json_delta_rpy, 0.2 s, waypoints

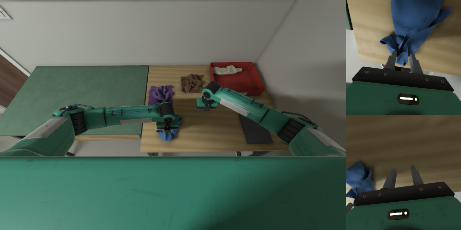R 565 -193 83, 0 0 -100, 0 -100 0, 40. L 440 28 78, 0 0 -100, 3 -100 0, 36. Base. Head 0 60. Camera 122 -1 815, 50 0 -87, 0 -100 0

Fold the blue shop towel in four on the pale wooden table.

{"right": {"position": {"x": 0.0, "y": -0.1, "z": -0.1}, "rotation": {"roll": -0.1, "pitch": 0.0, "yaw": -0.5}}, "left": {"position": {"x": 11.0, "y": -4.4, "z": 13.2}, "rotation": {"roll": -0.5, "pitch": 0.3, "yaw": -1.3}}, "base": {"forward": -0.8, "left": 0.6, "turn_left": 0.0}, "head": {"pan": 0.1, "tilt": 0.0}}
